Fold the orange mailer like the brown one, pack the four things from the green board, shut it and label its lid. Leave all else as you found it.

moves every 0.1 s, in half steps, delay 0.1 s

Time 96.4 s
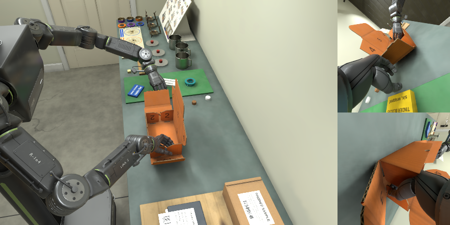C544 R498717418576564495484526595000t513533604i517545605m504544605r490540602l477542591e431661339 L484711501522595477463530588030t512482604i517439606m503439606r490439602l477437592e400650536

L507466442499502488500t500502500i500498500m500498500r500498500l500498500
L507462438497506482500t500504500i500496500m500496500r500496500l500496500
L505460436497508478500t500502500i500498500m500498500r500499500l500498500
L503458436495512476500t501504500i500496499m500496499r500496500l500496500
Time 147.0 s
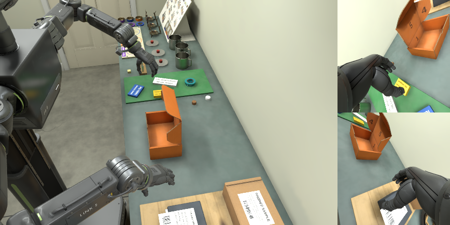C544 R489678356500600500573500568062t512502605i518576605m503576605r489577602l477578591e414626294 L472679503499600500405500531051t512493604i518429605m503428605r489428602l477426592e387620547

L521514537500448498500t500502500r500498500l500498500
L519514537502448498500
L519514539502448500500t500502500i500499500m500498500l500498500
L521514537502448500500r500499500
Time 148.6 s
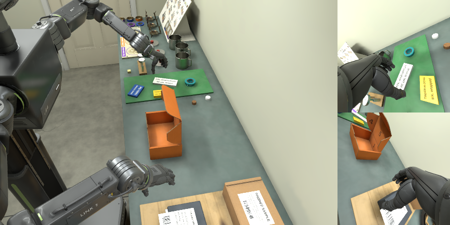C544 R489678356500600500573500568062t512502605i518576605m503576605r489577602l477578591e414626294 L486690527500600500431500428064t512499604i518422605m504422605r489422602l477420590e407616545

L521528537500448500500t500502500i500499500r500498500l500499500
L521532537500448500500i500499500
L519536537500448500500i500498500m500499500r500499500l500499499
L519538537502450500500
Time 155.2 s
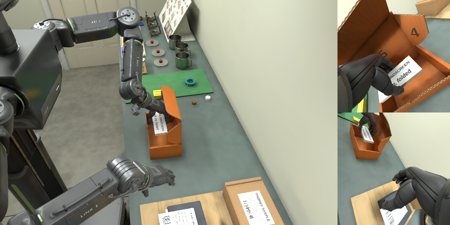C544 R489678356500600500573500568062t512502605i518576605m503576605r489577602l477578591e414626294 L489699441499600501401499485047t512490605i518431605m503430605r490430602l477434592e456618505

L510602500
L505590505
L503572506
L501552506
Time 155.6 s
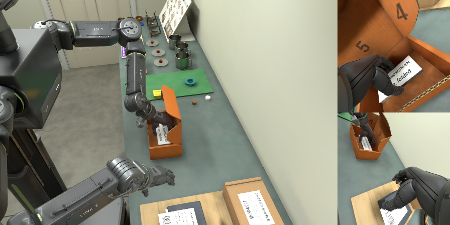C544 R489678356500600500573500568062t512502605i518576605m503576605r489577602l477578591e414626294 L491713439499600500401499486047t512490605i518431605m503430605r490430602l477434592e457628500

L499538504
L499524504
hold
hold
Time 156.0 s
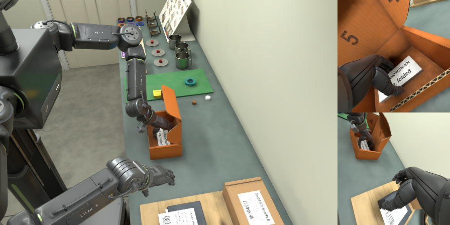C544 R489678356500600500573500568062t512502605i518576605m503576605r489577602l477578591e414626294 L491719440500600500401500486047t512490605i518431605m503430605r490430602l477434592e457633499

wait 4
L496498503
L497498505
hold
L499498504
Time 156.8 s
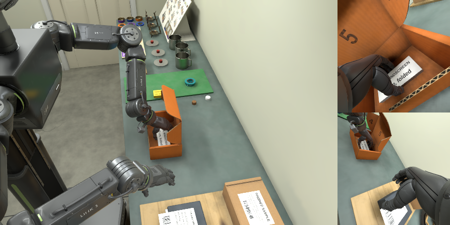C544 R489678356500600500573500568062t512502605i518576605m503576605r489577602l477578591e414626294 L491720440500600500401500486047t512490605i518431605m503430605r490430602l477434592e457633499

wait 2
Lt500494500i500503500m500501500r500501500
Lt501500500i500501500m500501500r500501500
Lt500501500i500499500m500499500r500499500l500499500
Lt500501500i500498500m500498500r500498500l500498500
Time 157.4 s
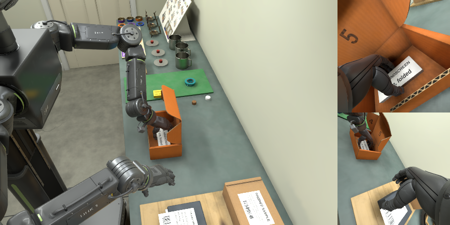C544 R489678356500600500573500568062t512502605i518576605m503576605r489577602l477578591e414626294 L491720440500600500401500486049t513492605i518430605m503430605r490430602l477434592e456633499

Lt500501500i500497500m500497500r500497500l500497500
Lt500502500i500497500m500497500r500496500l500496500
Lt500505500i500495500m500496500r500495500l500493500
Ll500493499
hold
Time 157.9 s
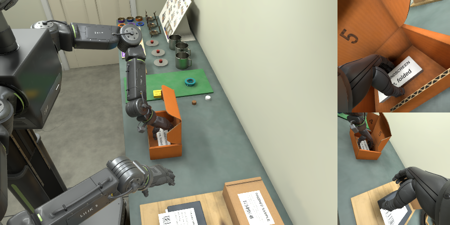C544 R489678356500600500573500568062t512502605i518576605m503576605r489577602l477578591e414626294 L491720440500600500401500486056t512495605i518426605m503426605r490426602l477428592e456633499

Lm500499500l500497499
L498498500
hold
L498496500
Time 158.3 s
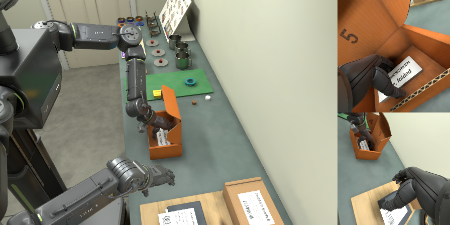C544 R489678356500600500573500568062t512502605i518576605m503576605r489577602l477578591e414626294 L491720440500600500401500486061t512498605i518424605m503424605r489424602l477424591e456633499

L498496502
hold
hold
L498496502
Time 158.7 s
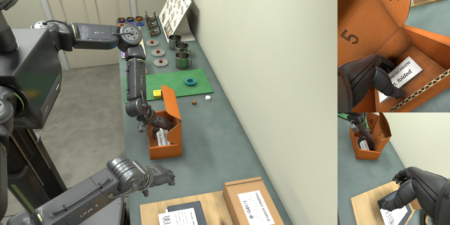C544 R489678356500600500573500568062t512502605i518576605m503576605r489577602l477578591e414626294 L491719440500600500401500486061t512498605i518424605m503424605r489424602l477422591e456633499

hold
L496482501
L496456501
L494422501
L492394501e500434526
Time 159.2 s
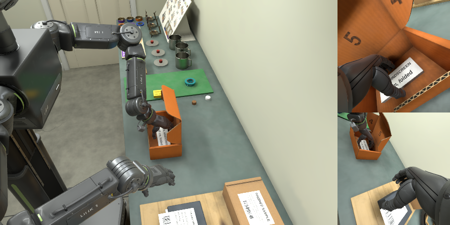C544 R489678356500600500573500568062t512502605i518576605m503576605r489577602l477578591e414626294 L491717440500600500401500485061t512498605i518424605m503424605r489424602l477422591e456632500

L479384510500502500500e496424533
L462390527500504500500
L440410553500508500500
L423434580500510500500
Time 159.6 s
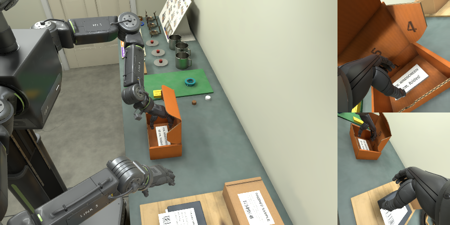C544 R489678356500600500573500568062t512502605i518576605m503576605r489577602l477578591e414626294 L489701441500600500401500486061t512498605i518424605m503424605r489424602l477422591e456622505

L419458607500514500500
L429476628500516502500e390472627
L441488640500518502500e361488636
Re502504502 L452494644500520502500e330510633
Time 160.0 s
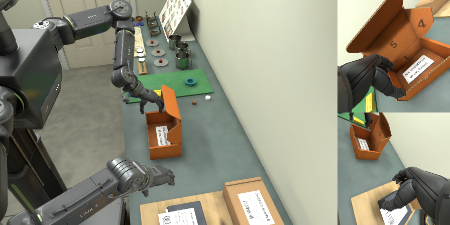C544 R489678356500600500573500568062t512502605i518576605m503576605r489577602l477578591e414626294 L478692455501600500400501493061t512498605i518424605m503424605r489424602l477422591e444616522

L456500646500522500500t500501500m500499500r500499500l500499500e304530621
L454508648500524500500e293530597
L451514649502526500500t500502500i500498500m500497500r500497500l500498499e293522570
L444522646502528500500t500502500
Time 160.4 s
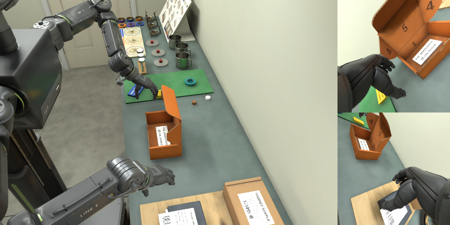C544 R489678356500600500573500568062t512502605i518576605m503576605r489577602l477578591e414626294 L471692477500600500400500504062t512498605i518424605m503424605r489423602l477422591e417618542

L441526642502530500500t500503500i500496500m500496500r500496500l500496498
L437530641500530500500
L437532639500532500500t500504500i500496500m500496500r500497500l500495498
L437532639500532498500
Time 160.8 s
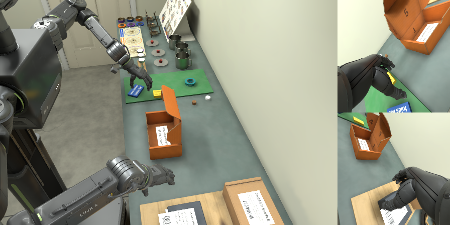C544 R489678356500600500573500568062t512502605i518576605m503576605r489577602l477578591e414626294 L463696500499600500402499520069t512501605i518420605m503420605r489419602l477422590e387620548

L447524617502526498500
L467514579
hold
hold
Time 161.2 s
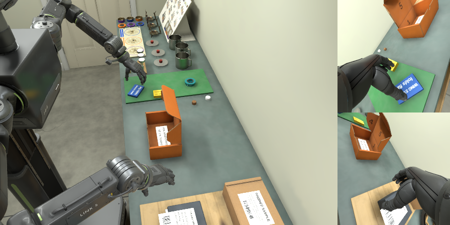C544 R489678356500600500573500568062t512502605i518576605m503576605r489577602l477578591e414626294 L454700518499600500406500534074t512504605i518417605m503417605r489418602l477417589e374616546

hold
L498498500
hold
hold
hold
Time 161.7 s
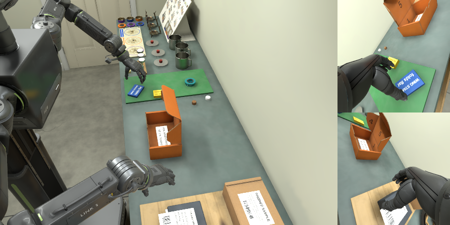C544 R489678356500600500573500568062t512502605i518576605m503576605r489577602l477578591e414626294 L454700520500600500406500535075t512504605i518417605m503417605r489418602l477417589e373615546

hold
hold
L497500496
hold
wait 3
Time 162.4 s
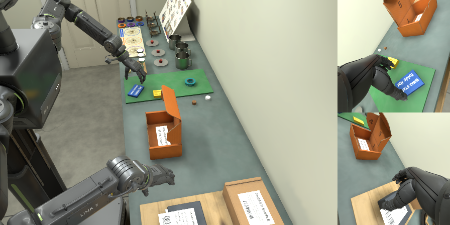C544 R489678356500600500573500568062t512502605i518576605m503576605r489577602l477578591e414626294 L454701520500600500406500535075t512504605i518417605m503417605r489418602l477417589e373615546

L498532498500502498500t500498500i499502500m500501500
L495564497t500493501i499505501m500502500
L495580497t500499500i500502500m500501500
L496574499i500499500
L496562499
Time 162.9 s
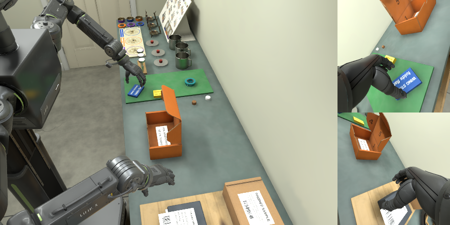C544 R489678356500600500573500568062t512502605i518576605m503576605r489577602l477578591e414626294 L454708519500600500406500535068t512500605i517421606m503418605r489418602l477417589e378617547

L496552499
L496536499
hold
hold
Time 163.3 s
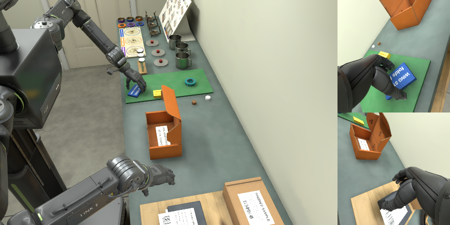C544 R489678356500600500573500568062t512502605i518576605m503576605r489577602l477578591e414626294 L453717519500600500407500536072t512503605i517418605m503418605r489418602l477417589e383620547

Lt500498500i500503500m500503500r500502500l500502501
Lt500493500i500508500m500509500r500507500l500507503
Lt500489500i500512500m500512500r500511500l500511503
Lt500490500i500512500m500512500r500511500l500511502
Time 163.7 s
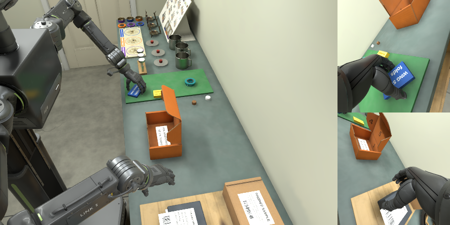C544 R489678356500600500573500568062t512502605i518576605m503576605r489577602l477578591e414626294 L453718519500600500407500536066t512500605i517422605m503422605r489420602l477420590e384620547

Lt500490500i500512500m500512500r500511500l500511500
Lt500499500i500499500m500499500r500506500l500504500
Lt500494500i500500499m500498500
Lt500488500i500501500m500499500r500501499
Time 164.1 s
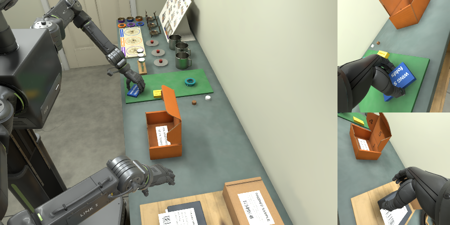C544 R489678356500600500573500568062t512502605i518576605m503576605r489577602l477578591e414626294 L453718519500600500407500536051t513496605i517431606m503432606r489432603l477433592e384620547

L498498500t500489500i500504500r500502499
L500488500t500490499i500506500m500504499l500501500
L500474500i500507500
L498446498
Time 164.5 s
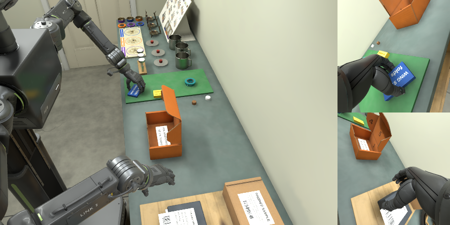C544 R489678356500600500573500568062t512502605i518576605m503576605r489577602l477578591e414626294 L453718520500600500407500536051t513493605i517430605m503430606r489431602l477433592e384620547

L496428499t499490500
L496436499m500502500
L496458499
hold
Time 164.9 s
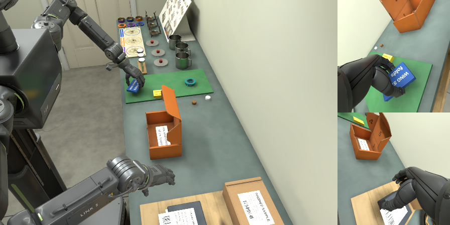C544 R489678356500600500573500568062t512502605i518576605m503576605r489577602l477578591e414626294 L453709519500600500406500535051t513494605i517431606m503431605r489431602l477433592e378617547

hold
hold
hold
L513470469500494502500
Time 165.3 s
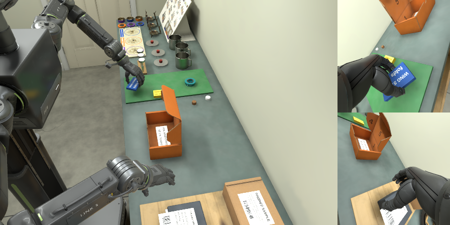C544 R489678356500600500573500568062t512502605i518576605m503576605r489577602l477578591e414626294 L453707519500600500407500536051t513494605i517431606m503430605r489431602l477433592e377616547

L528442436500486502500
L545428405500478500500
L552432388500472498500
L558448376500470498500
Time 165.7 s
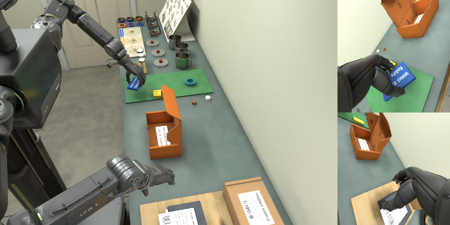C544 R489678356500600500573500568062t512502605i518576605m503576605r489577602l477578591e414626294 L456701512499600500405499531051t513494605i517431606m503430605r489431602l477433592e378617547

L559460370500468498500
L558470366500468498500
L555476363500470498500
L549482360499472496500
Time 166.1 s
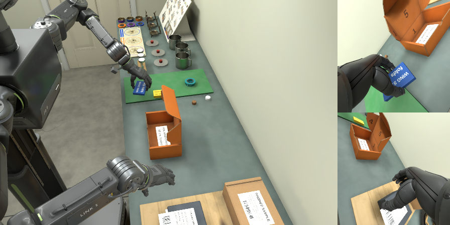C544 R489678356500600500573500568062t512502605i518576605m503576605r489577602l477578591e414626294 L465694493499600500401499515051t513494605i517431606m503430605r489431602l477433592e395620547

L540486357500474498500e681522432
L534492354500476498500e678524413
L532496354500478498500e670522394
L539502359500480498500e661506377
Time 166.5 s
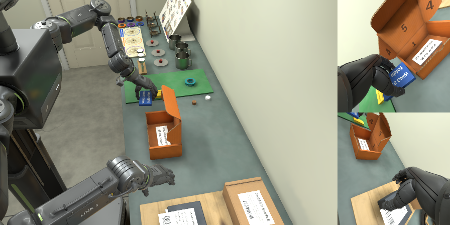C544 R489678356500600500573500568062t512502605i518576605m503576605r489577602l477578591e414626294 L473692471500600500400500501051t513494605i517431606m503430605r489431602l477433592e423623538

L548508368498484498500e647484363
L563516382500486500500e630464358
L572524398500488500500e606456362
L566542426e574480388
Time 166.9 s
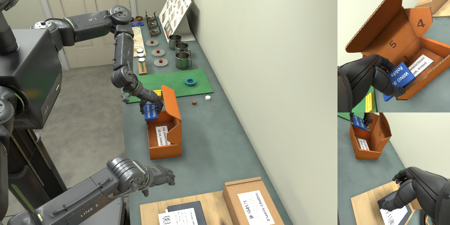C544 R489678356500600500573500568062t512502605i518576605m503576605r489577602l477578591e414626294 L480693450500600500400500491051t513494605i517431606m503430605r489431602l477433592e447623519

L552564450500494498500e547512417
L532584476e525542443
L519594491
L508588501
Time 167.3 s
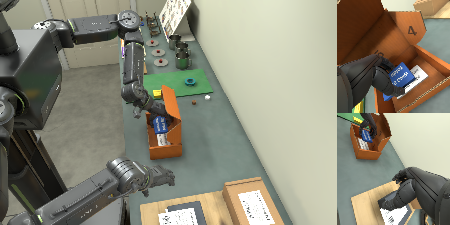C544 R489678356500600500573500568062t512502605i518576605m503576605r489577602l477578591e414626294 L490702440500600500401500486051t513494605i517431606m503430605r489431602l477433592e457622503

L503574504
L499554504
L496538503
L498524502
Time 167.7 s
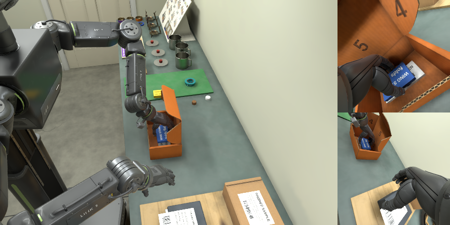C544 R489678356500600500573500568062t512502605i518576605m503576605r489577602l477578591e414626294 L491714440500600500401500486051t513494605i517431606m503430605r489431602l477433592e457630500

hold
L498504502
hold
hold
